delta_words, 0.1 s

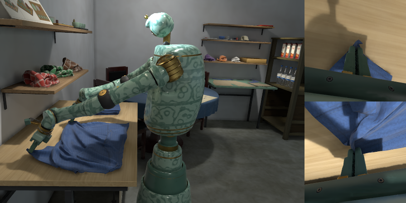R -517 557 1486, -46 89 -6, 11 -2 -99, 2. L -569 556 1045, -54 84 -1, -4 -1 100, 3. Base. Camera 1397, 1 26 97, 100 -5 0

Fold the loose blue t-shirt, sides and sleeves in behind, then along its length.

R down 1 away 6 tipaway 0 close 1 L left 4 near 3 ccw 1 tipleft 1 close 3
